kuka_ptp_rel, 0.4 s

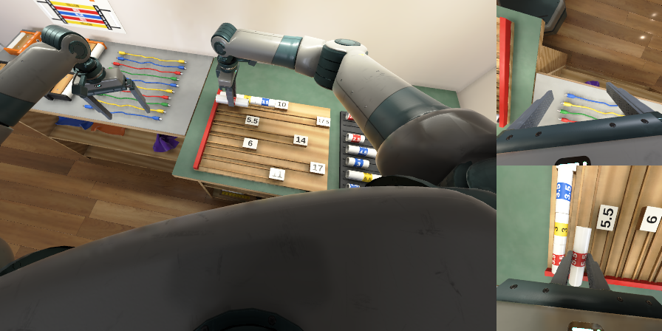R joints 67 15 -82 70 68 -84 -12, 686 -64 878, 0 0 -100, -92 40 0, 32. L joints 62 45 -66 89 70 -92 39, 649 330 947, 0 0 -100, 0 100 0, 128. Torso joints 833. Base. Head -12 68. Camera 114 -10 1532, 37 -8 -93, -21 -98 0

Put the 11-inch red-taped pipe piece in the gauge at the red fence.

R: PTP_REL {A1 -2.03, A2 -1.25, A3 -0.45, A4 -3.43, A5 -1.37, A6 2.48, A7 -1.63}
R: GRIP(21.8)
